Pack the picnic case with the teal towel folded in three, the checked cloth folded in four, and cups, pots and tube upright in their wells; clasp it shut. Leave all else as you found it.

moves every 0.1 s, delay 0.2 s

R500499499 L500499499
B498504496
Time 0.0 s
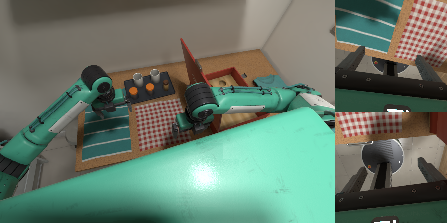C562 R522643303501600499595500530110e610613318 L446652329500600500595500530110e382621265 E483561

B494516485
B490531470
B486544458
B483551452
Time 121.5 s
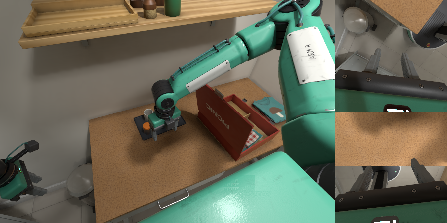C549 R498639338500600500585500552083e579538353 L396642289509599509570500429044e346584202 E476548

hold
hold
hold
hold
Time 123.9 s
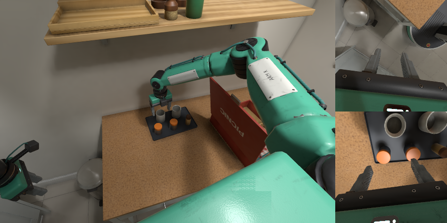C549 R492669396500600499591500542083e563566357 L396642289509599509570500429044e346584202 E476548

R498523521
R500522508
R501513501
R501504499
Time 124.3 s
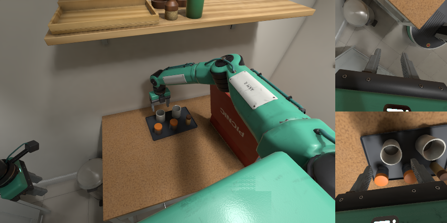C549 R490679411500600499592500539083e551578356 L396642288509599509570500429044e346584202 E476548

hold
R500499499
R501500499
R502509499
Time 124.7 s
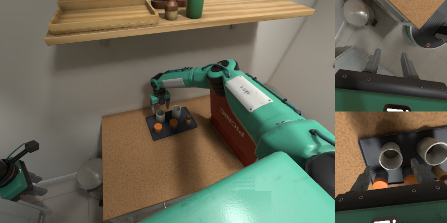C549 R490683411500600500592500540083e549581355 L396642288509599509570500429044e346584202 E476548

R504519499
R504524499
R503523499
R502519499
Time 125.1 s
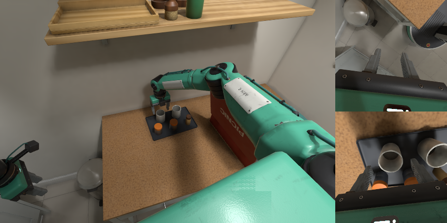C549 R491687411500600500592500540083e548584354 L396642289509599509570500429044e346584202 E476548

R501513499
R501506499
R501502498
hold
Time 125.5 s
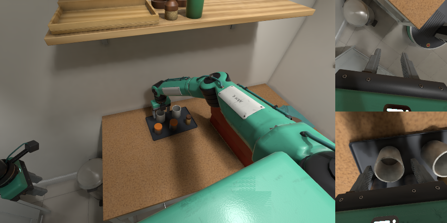C549 R491695411500600500592500539083e544591352 L396642289509599509570500429044e346584202 E476548

R501499499500500500467
hold
hold
hold
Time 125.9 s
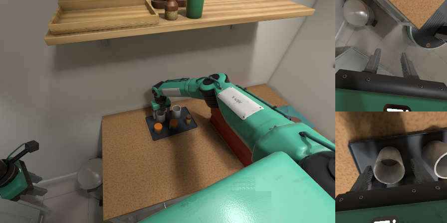C549 R491696411500600500592500540078e544592352 L396642289509599509570500429044e346584202 E476548

R501496499
R501486499500500501491e502488504
R502473499
R502459499500500500500
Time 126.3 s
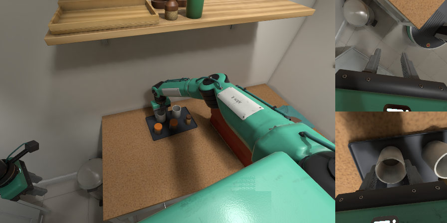C549 R491696411500600500592500540057e544592352 L396642289509599509570500429044e346584202 E476548

R503451499
R508447503
R515447508500500500500e519469506
R525453514e520474504
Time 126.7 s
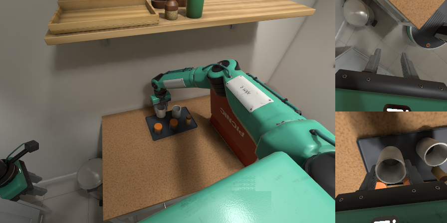C549 R491681411500600500592500540057e551579356 L396642288509599509570500429044e346583202 E476548

R533459518e521479502
R539465521e522486500
R541468524e518487499
R543473524
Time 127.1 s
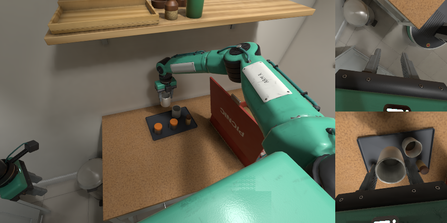C549 R500662417500600500592500540057e561567357 L396642289509599509570500429044e346583202 E476548

R545476524
R547483523
R550489523
R551496521e507507499
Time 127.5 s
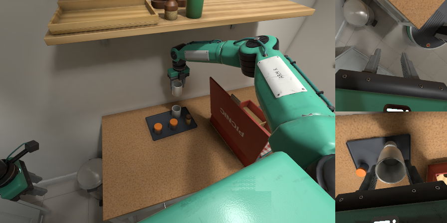C549 R518650427500600500592500540057e570562357 L396642289509599509570500429044e345584202 E476548

R552500521e502509500
R551502520e498513500
R551502519e493515501
R552503514
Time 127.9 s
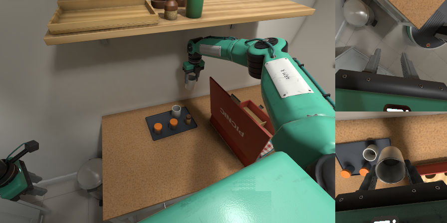C549 R539648437500600500592500540057e576564356 L396642289509599509570500429044e345584202 E476548

R552505506
R548508488
R542511471
R535511458e560485479
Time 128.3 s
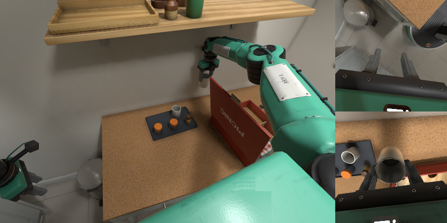C549 R561650444500600500592500540057e578569355 L396642288509599509570500429044e346584202 E476548

R529511452
R524511450
R523512451
R524513451
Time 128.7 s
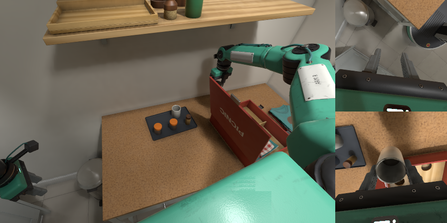C549 R576655429500600501592500540057e602564346 L396641288509599509570500429044e345583202 E476548

R525513451e537497471
R525512451e533498472
R524513451e531499470
R524517453e528502470
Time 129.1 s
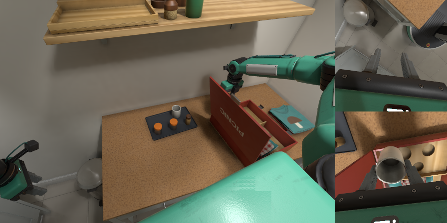C549 R586661409500600500592500540057e622562333 L396642289509599509570500429044e345584202 E476548

R521522458e520503477
R514531471
R506537485
R501534495
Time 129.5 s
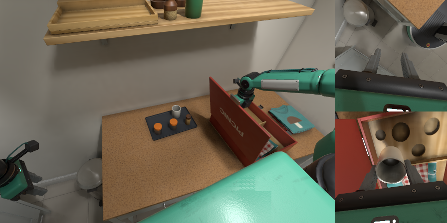C549 R596669390500600500592500539057e634563321 L395642289509599509570500429044e345584203 E476548

R500526499
R500513499
hold
hold
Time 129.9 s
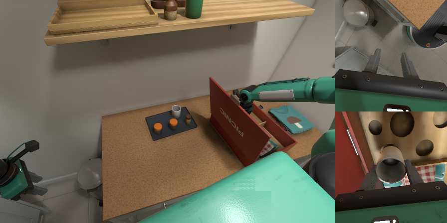C549 R598683386500600500592500540057e631567324 L396642289509599508570500429044e345584203 E476548

hold
hold
hold
R499499499
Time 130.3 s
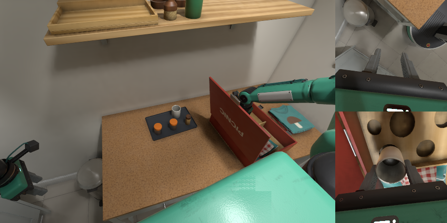C549 R598684386500600500592500539057e630567325 L395642289509599509570500429044e345584203 E476548

R499498499
R499498499
hold
hold
R499505497
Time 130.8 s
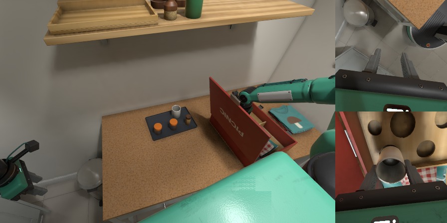C549 R597684386500600500592500539057e630567324 L396642289509599509570500429044e345584203 E476548

R498510495
R498511495
R499508497
R500507498
